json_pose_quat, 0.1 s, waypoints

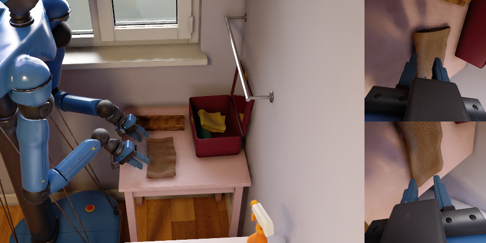R 395 -48 68, 72 1 -70, 70 0 72, 32. L 390 120 65, 66 0 -75, 75 -9 66, 32. Base. Camera 495 -1392 1468, 4 75 -66, 100 -5 0
{"right": {"position": [0.395, -0.048, 0.068], "rotation": [0.274, 0.649, 0.653, 0.277], "gripper": 0.032}, "left": {"position": [0.390, 0.120, 0.065], "rotation": [0.239, 0.691, 0.630, 0.262], "gripper": 0.032}, "base": [0.000, 0.000, 0.000]}

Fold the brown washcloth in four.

{"right": {"position": [0.397, -0.090, 0.108], "rotation": [0.268, 0.652, 0.657, 0.268]}, "left": {"position": [0.392, 0.131, 0.080], "rotation": [0.215, 0.778, 0.551, 0.210]}}
